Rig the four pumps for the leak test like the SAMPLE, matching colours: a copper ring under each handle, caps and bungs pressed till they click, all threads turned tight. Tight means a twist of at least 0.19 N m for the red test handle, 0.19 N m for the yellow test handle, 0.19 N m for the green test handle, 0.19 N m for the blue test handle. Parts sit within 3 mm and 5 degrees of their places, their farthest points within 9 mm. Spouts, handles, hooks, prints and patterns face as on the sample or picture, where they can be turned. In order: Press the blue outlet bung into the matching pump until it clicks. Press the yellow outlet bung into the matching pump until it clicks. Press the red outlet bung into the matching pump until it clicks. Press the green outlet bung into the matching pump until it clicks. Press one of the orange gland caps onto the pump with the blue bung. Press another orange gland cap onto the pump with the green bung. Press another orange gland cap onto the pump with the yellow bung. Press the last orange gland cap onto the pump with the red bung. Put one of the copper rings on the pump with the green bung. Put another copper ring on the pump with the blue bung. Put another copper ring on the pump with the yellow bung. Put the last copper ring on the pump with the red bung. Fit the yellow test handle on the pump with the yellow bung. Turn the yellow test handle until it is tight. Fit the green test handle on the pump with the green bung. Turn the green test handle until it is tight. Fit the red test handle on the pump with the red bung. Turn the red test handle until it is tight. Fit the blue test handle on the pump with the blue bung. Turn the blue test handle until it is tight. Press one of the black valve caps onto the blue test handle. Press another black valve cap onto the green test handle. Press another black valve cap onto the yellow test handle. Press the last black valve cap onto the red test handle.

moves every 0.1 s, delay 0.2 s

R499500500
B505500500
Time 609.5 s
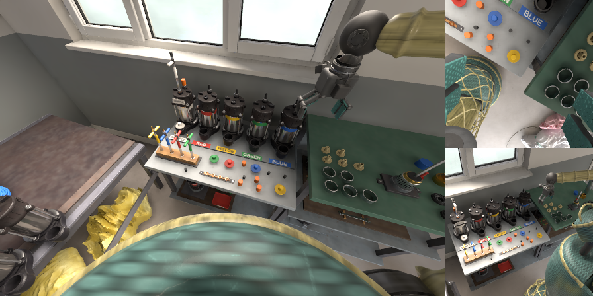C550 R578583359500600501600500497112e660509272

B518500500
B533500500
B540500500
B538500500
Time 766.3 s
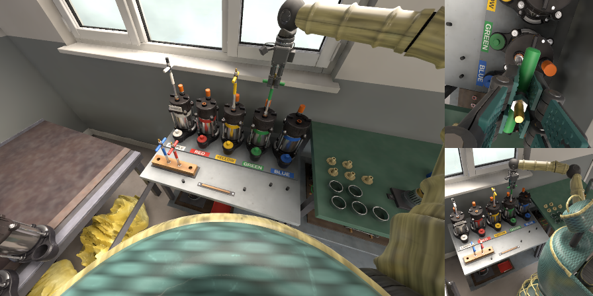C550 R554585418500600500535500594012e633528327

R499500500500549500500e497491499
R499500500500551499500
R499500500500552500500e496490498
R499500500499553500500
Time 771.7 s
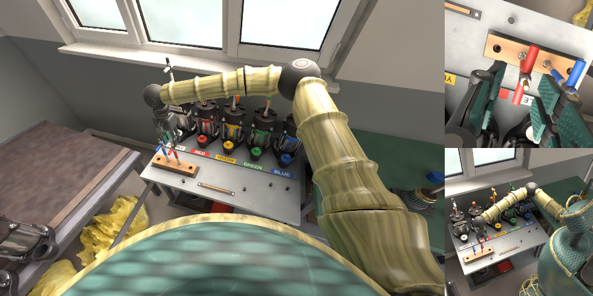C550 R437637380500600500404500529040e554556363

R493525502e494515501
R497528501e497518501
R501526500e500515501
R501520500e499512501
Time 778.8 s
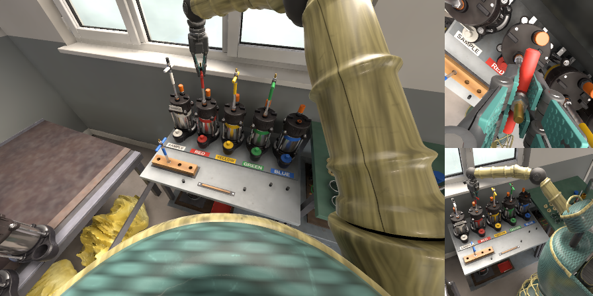C550 R472585444499600501599500515012e538505345

hold
R500495500499500500500
hold
R500497500
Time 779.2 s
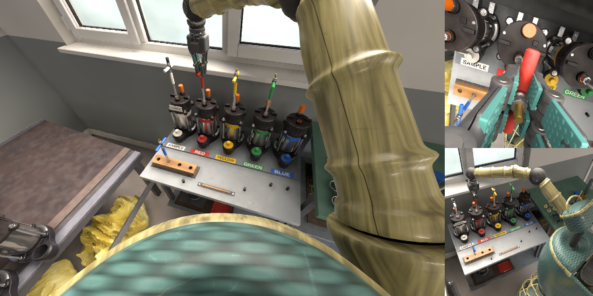C550 R472585443500600501596500472012e535503343

R500499500499500500540
R500500500499500500540
R499501500499499500540
R499501499499499500540
R500500499500500500532
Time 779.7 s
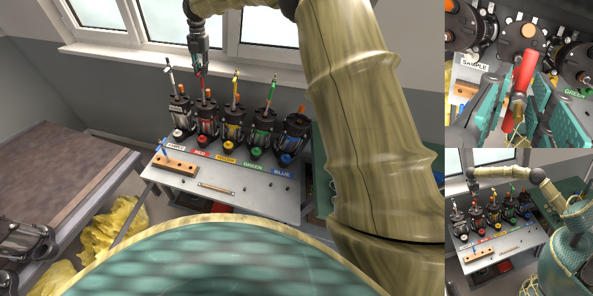C550 R472585444500600500596500471038e534503343

hold
hold
hold
R493500485500478500500
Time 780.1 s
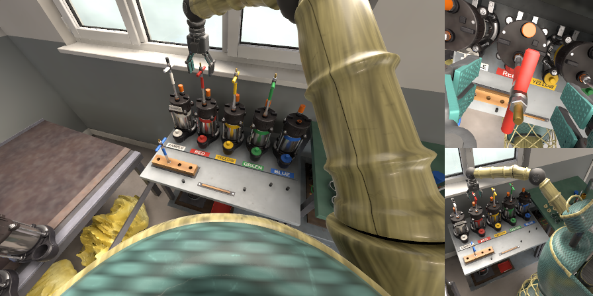C550 R472585443500600500596500471090e534503343

R488500469500456500500e519487494
R489498456500448500500e528482492
R492499453500448500500e530482491
R489499465500448500500e523493497
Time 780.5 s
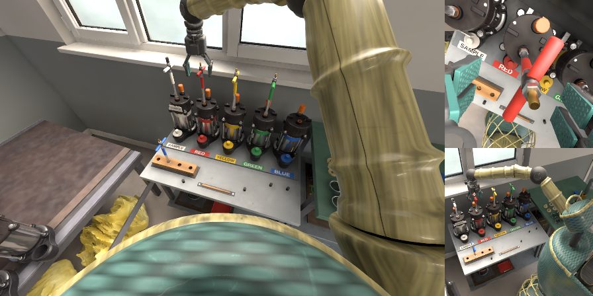C550 R469585437500600500600500503090e538500342

R484501480499448500500e513508506
R479501498499449500500e502520514
R477502511499452500500
R478501528499470500500
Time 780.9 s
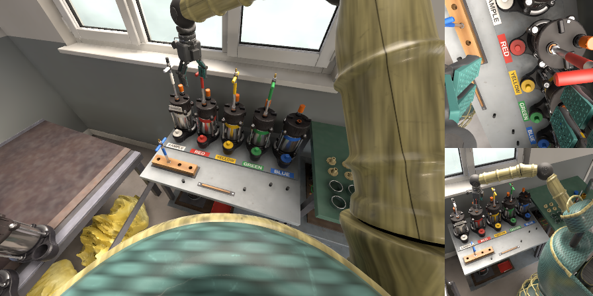C550 R464585422500600501569499573090e547497341

R484501541
R506501541500499500500
R532501531e512514508
R554499510e542494501
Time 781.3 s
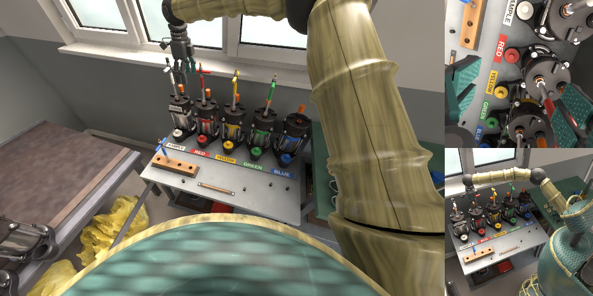C550 R455585433500600499529501596090e539510348

R562499489e559478491
R546498468e556470483
R523499456e542470480
R491499457e513477485
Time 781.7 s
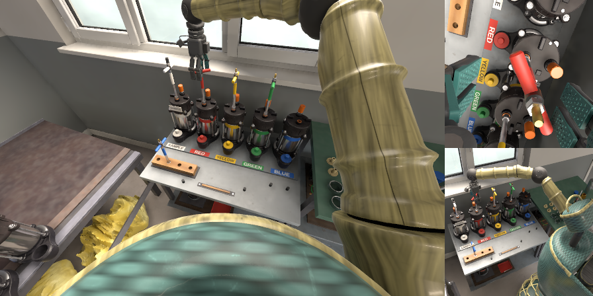C550 R474586438500600500529500596090e552509348

R466498468e486487493
R446499489e461503503
R440499510e446517511
R452500530
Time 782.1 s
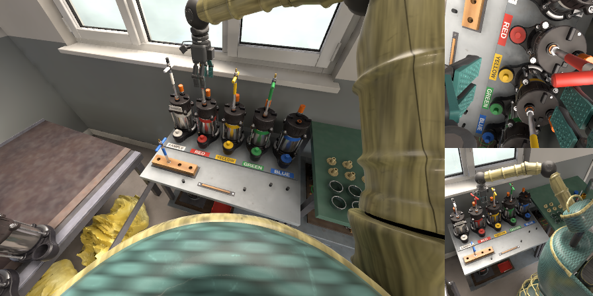C550 R474586422500600500529500596090e560500342

R475501543
R507501543
R534501532
R554500510e543494501
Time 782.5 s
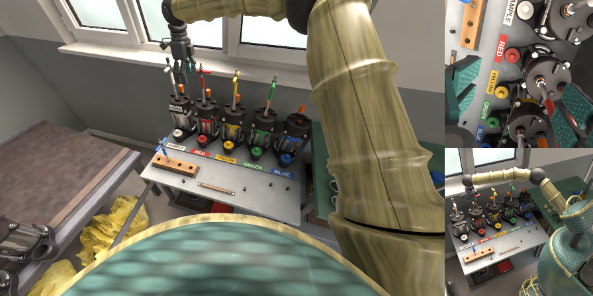C550 R456585430501600499529500596090e539510348

R560500488e560480492
R548499469e558471484
R525498456e543470481
R492498457
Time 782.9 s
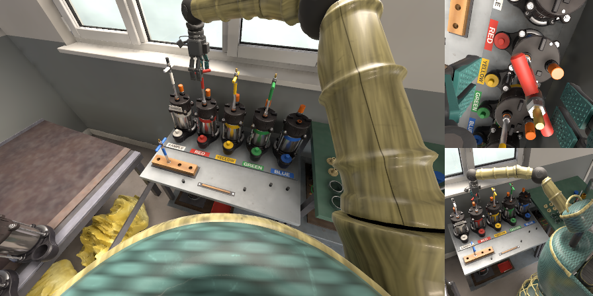C550 R474586438500600500529500596090e552509348

R465499468
R446499490
R440499509e448517510
R455500523
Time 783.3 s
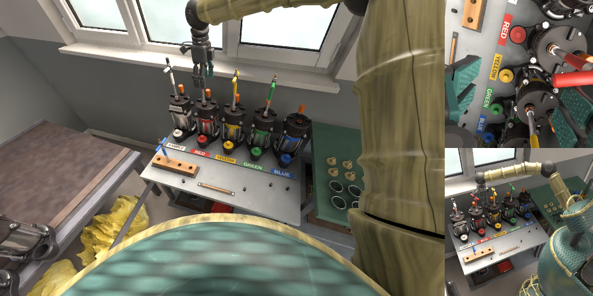C550 R476586423500600500529500596090e560500342

R476500528
R492489522
R500480514
R508479519
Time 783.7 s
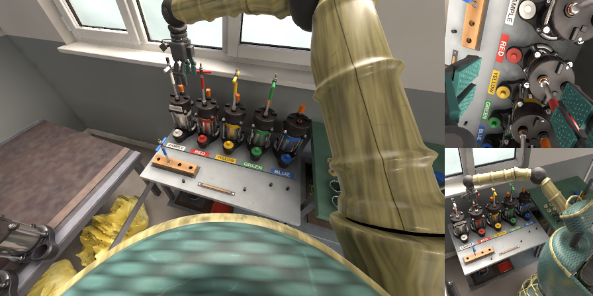C550 R456585429501600499529501596090e541508347

R516487528
R528496527e509511507
R535501518500500500460
R531499507501500500460
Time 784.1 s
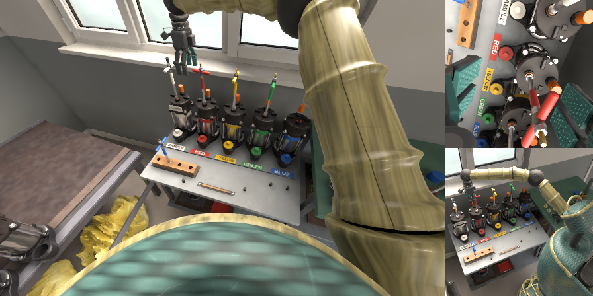C550 R458578439500600500529500596090e537511348

R522498501501500500460
R510499499500500500461
hold
hold
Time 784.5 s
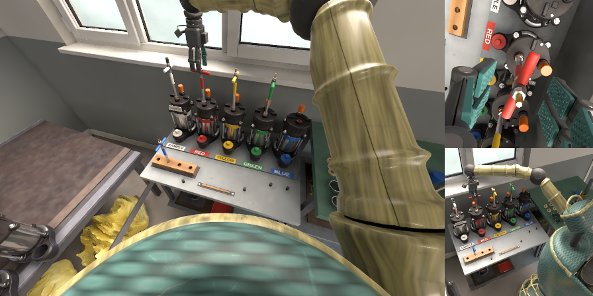C550 R470578443500600500529500596062e545511349

hold
hold
R500500500
hold
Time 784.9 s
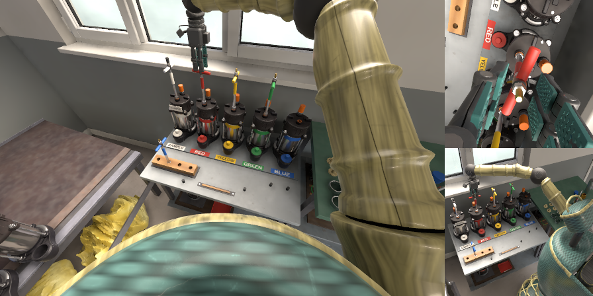C550 R471578443500600500529500596036e546511349

hold
hold
R500510500500506500500
R499519500500512500500
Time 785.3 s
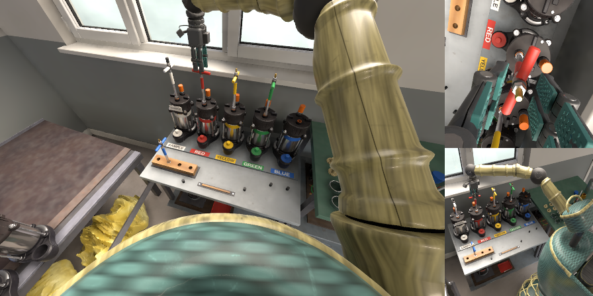C550 R472578443500600500529500596036e546511349

R499519500500509500500
R499512500500503500471
R500506499
hold
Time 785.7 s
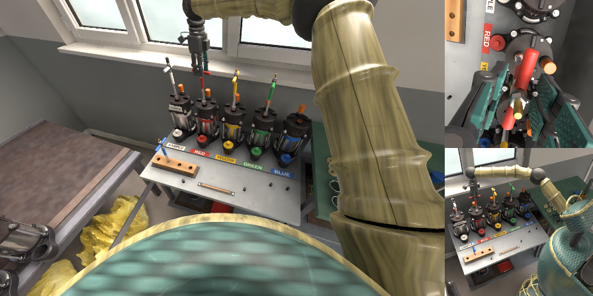C550 R471585443500600500540501592036e546512349

R500500500
hold
hold
R500500500500504500500
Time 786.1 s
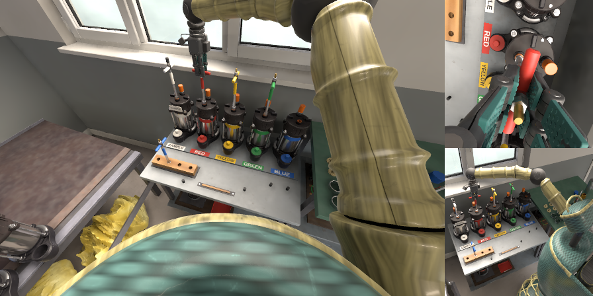C550 R471586443500600500540500592012e546512350

R500500500500522500500e498497498
R499500500500542500500
R499500500500552500500e490490494
R499500500500554499500
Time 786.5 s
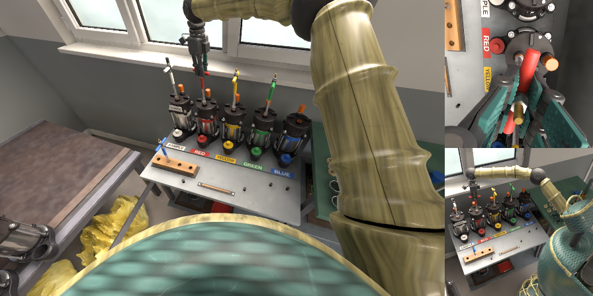C550 R471586443500600500559500580012e545512349

R500500500500555499500e488490493
R500500500500552499500
R500499500500543499500
R500499500500532499500
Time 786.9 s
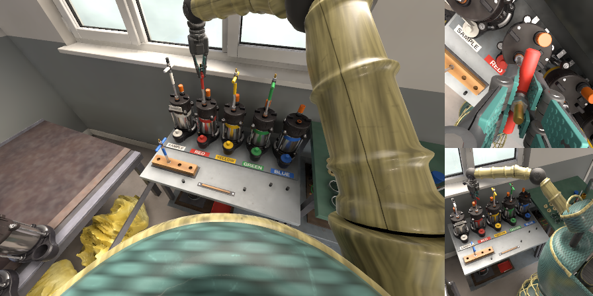C550 R471586443500600500599500513012e541508347

R499499500500520500500
R500499500500512500500
hold
hold
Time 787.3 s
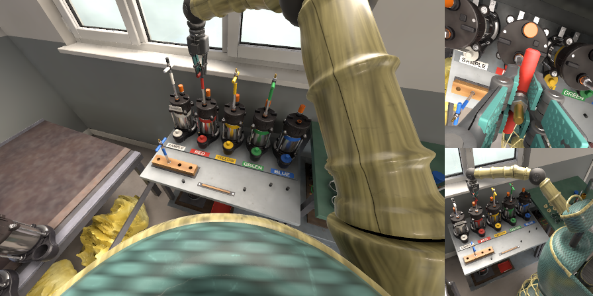C550 R471586443500600500596500472012e536505344

R499499500500502500516
hold
hold
hold
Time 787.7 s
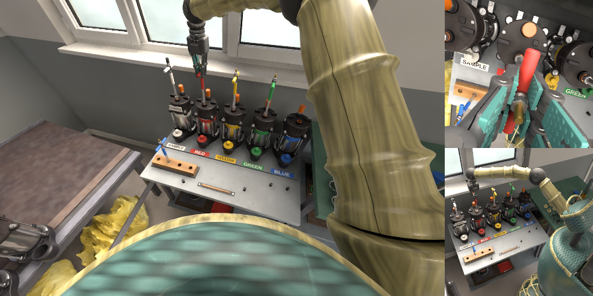C550 R471586443500600500596500471013e536504344

hold
hold
R500492499
R500483498500499500512
R498474491500496500500e504489493
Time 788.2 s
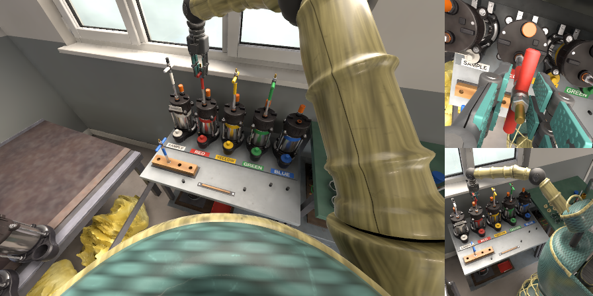C550 R471586443500600500595500469028e536504344

R493471482500492500500e506483489
R485476470500483500500e506478486
R476485459500474500500e506476485
R468500455500465500500e505484489
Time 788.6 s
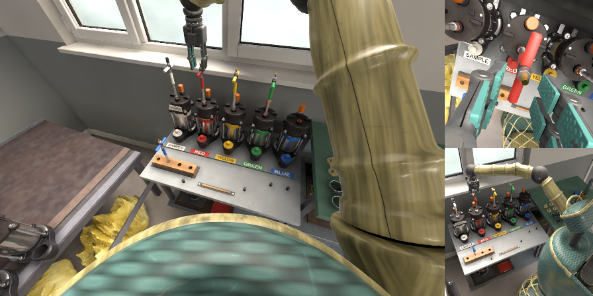C550 R469575438500600500598500478040e537499341

R465512457500458500500e503494496
R467520463499454500500e503504503
R471521470499453500500e503510508
R474522473499452500500e503514511
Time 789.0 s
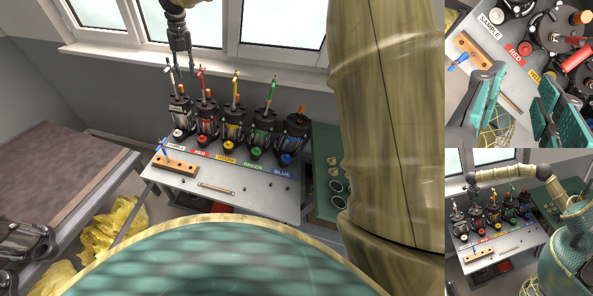C550 R458575422500600501597500525040e539492336

R476522476500453500500e502516512
R477522478500453500500e501518512
R478523479499453500500e500520513
R478523479499452501500e499521514
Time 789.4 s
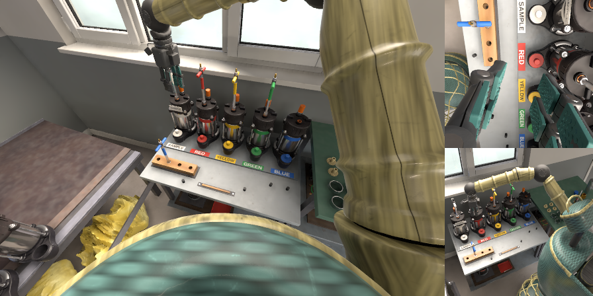C550 R445586408501600501550499587040e540497340

R478524479500453501500e497522514
R478527479500453500500e495524513
R477530479500453500500e492526513
R476536478500452500500e490529514
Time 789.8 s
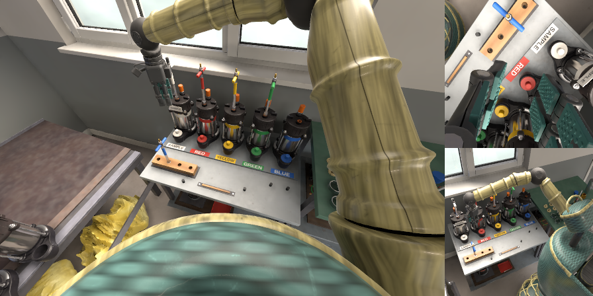C550 R435596399500600500481500598040e539506346

R476542477500453500500e488532514
R477549478499457501500e486535514
R481553482499464501500e486535512
R487550488500473500500e489533510
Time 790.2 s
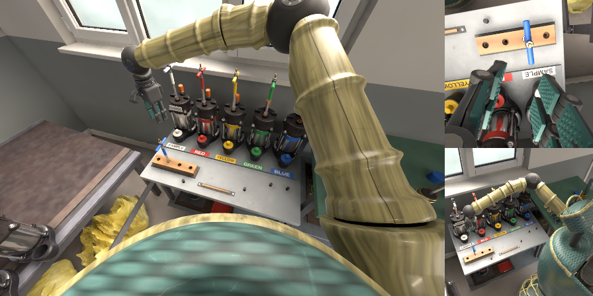C550 R425613390501600500422500562040e535518351

R493544492501481500500e492528508
R498532497500491500500
R500521499
R500510500500500501500
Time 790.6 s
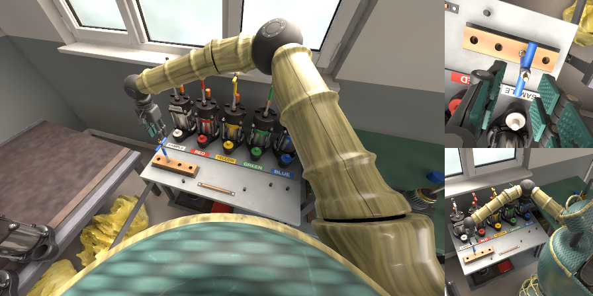C550 R420631385501600500405500531040e530532356

hold
hold
hold
R495507501
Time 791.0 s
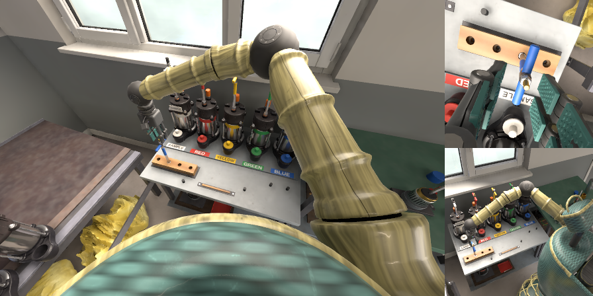C550 R420637385500600500404500529040e529536357

R492516502
R493525501e490516502
R497528501e493518503
R500526500e495516503
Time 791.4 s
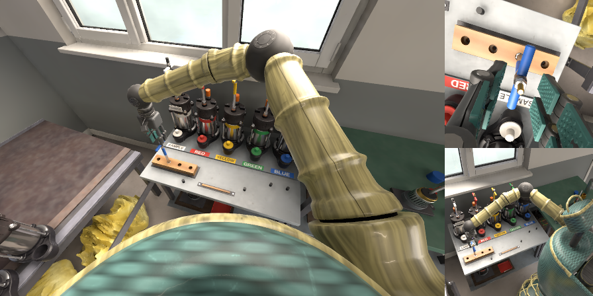C550 R418642385500600500404500529040e527538357

R501520500e497511502
R500511500e498506501
R500504499e499504501
hold
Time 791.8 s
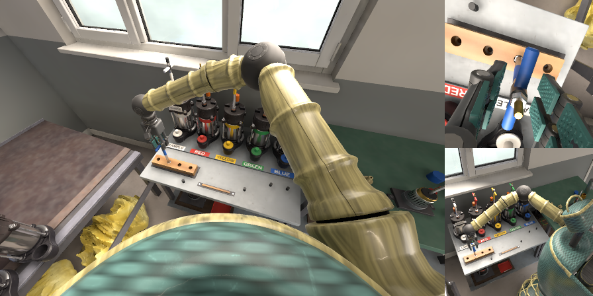C550 R418652386500600499404500529040e524544358

hold
R500499500500500500467
hold
R500500500
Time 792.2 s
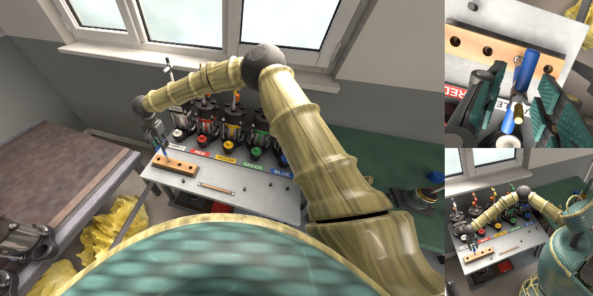C550 R417652386500600500404500529040e524545358

hold
hold
hold
hold
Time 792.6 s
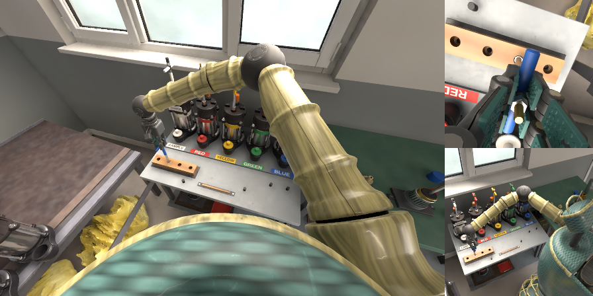C550 R417652386500600500404500529012e524545358

hold
R500492500
R500482500
R500472500
R500467499e505483497
R500465500e505483497
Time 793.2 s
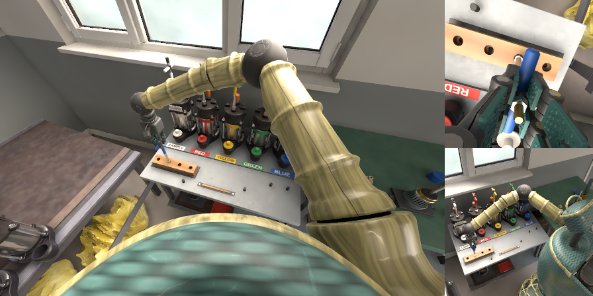C550 R418647385500600499404500529012e525543358

R502467500e506481496
R510469500e513481497
R521472498e523482499
R536474497e536479499
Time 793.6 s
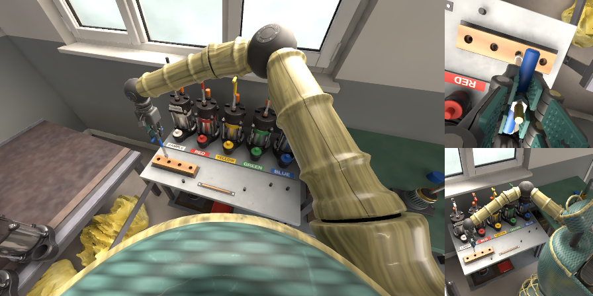C550 R418633385500600500404500529012e527535356

R548474498e547475497
R555474497e554476495
R558474496e556479493
R558476496e557481491
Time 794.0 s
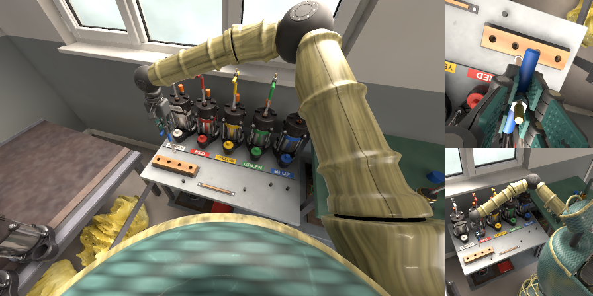C550 R435622384499600500404499529012e542525355

R559477496e557482488
R560478496e557484485
R560478495e557487483
R560479496e557489481
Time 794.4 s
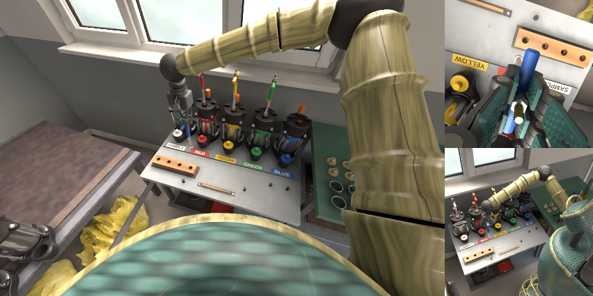C550 R460612383499600500404499529012e567516351

R560480496e555490478
R560481496e554493476
R560480496e554495473
R561480496e554497471
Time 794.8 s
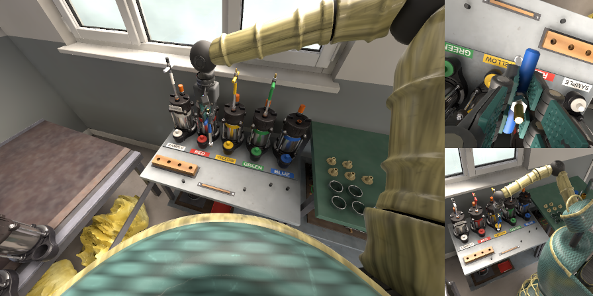C550 R486603381499600500404499529012e592511342

R560480497e552499469
R560481498e550501468
R561481499e548504467
R562482500e546506466
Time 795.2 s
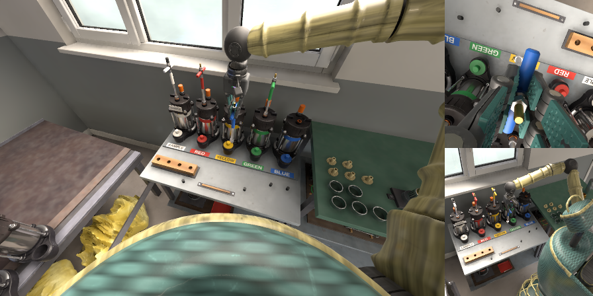C550 R512594380499600500404499529012e616510330

R562482501e543508465
R561483503e540509465
R560483505e536510467
R561484508e533512469
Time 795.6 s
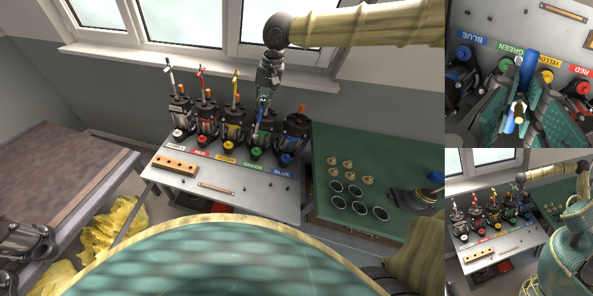C550 R538587379499600500404499529012e636513315

R561485511e529513471
R561487515e524513475
R559488519e519512480
R556491526e513510488
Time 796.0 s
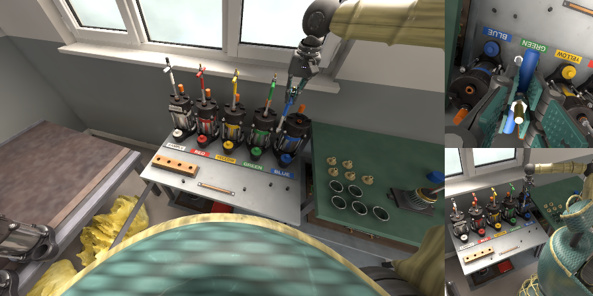C550 R561581382499600500404499529012e650518301

R551495532e507508496
R541499535e500506505
R530503535
R518504528
